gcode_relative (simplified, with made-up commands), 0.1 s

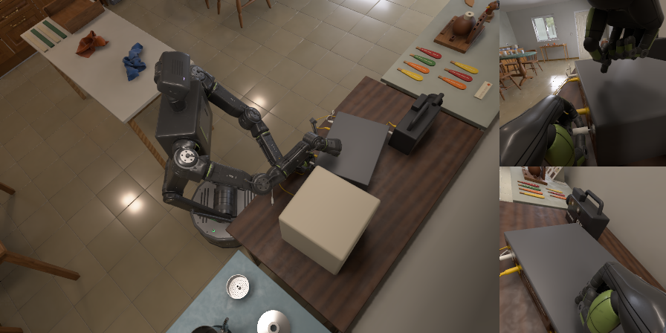R 655 -17 125, -1 24 -97, 100 3 0, 0, tips 21 44 80, 17 47 124, 6 44 75, -10 41 66, -22 39 60. L 572 -43 28, 58 -1 -82, -32 -92 -22, 0, tips 13 -37 105, 19 -56 107, 7 -45 63, -10 -43 56, -22 -42 51. Base. Camera 445 -843 1501, -12 48 -87, 99 0 -14

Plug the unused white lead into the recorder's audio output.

T2 G91 G1 X-0.3 Y-0.3 Z-0.2
T2 M100 (thumb) -3.0 10.1 6.1
T2 M100 (index) -2.0 -9.5 6.1
